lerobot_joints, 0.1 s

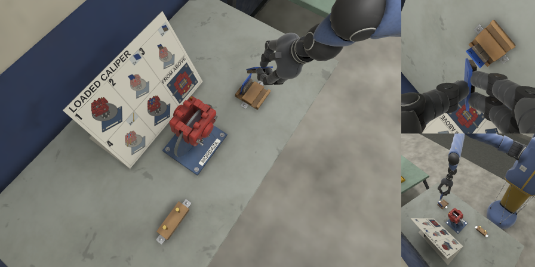R joints 117 57 -119 108 -67 -14 -3, 847 -447 224, 46 -12 -88, -66 61 -43, 0, tips 0 -10 176, 15 11 177, -15 11 177. Torso joints 662. Base. Camera 636 43 926, 27 -27 -92, -73 -68 -1
{"j1.pos": 116.6, "j2.pos": 56.9, "j3.pos": -119.3, "j4.pos": 107.7, "j5.pos": -66.8, "j6.pos": -14.3, "j7.pos": -2.5, "grip.pos": 0, "thumb_x.pos": 0.0, "thumb_y.pos": -9.6, "thumb_z.pos": 175.5, "index_x.pos": 15.2, "index_y.pos": 10.9, "index_z.pos": 177.5, "middle_x.pos": -15.2, "middle_y.pos": 10.7, "middle_z.pos": 177.3, "t1.pos": 662.3, "forward.pos": 0.0, "left.pos": 0.0, "turn_left.pos": 0.0}

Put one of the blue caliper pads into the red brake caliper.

{"j1.pos": 116.3, "j2.pos": 57.4, "j3.pos": -116.8, "j4.pos": 110.6, "j5.pos": -67.0, "j6.pos": -18.3, "j7.pos": 14.9, "grip.pos": 0, "thumb_x.pos": 0.0, "thumb_y.pos": 17.6, "thumb_z.pos": 159.1, "index_x.pos": 15.2, "index_y.pos": -12.3, "index_z.pos": 166.0, "middle_x.pos": -15.2, "middle_y.pos": -11.5, "middle_z.pos": 165.9, "t1.pos": 663.0, "forward.pos": -0.1, "left.pos": 0.0, "turn_left.pos": 0.0}
